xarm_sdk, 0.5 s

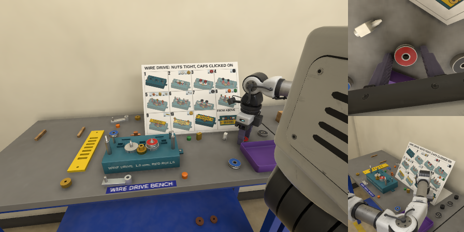R 657 -146 13, 0 -1 -100, 64 -77 0, 51. Base. Camera 143 184 412, 88 -9 -47, -11 -99 -1
arm.set_servo_cartesian([657.2, -146.4, 13.2, 179.7, 0.2, 40.1])
arm.set_gripper_position(395)
base.move(0.0, 0.0, 0.0)

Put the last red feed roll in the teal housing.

arm.set_servo_cartesian([657.1, -146.0, 13.0, 179.7, 0.2, 40.1])
arm.set_gripper_position(0)
base.move(0.0, -0.1, 0.0)
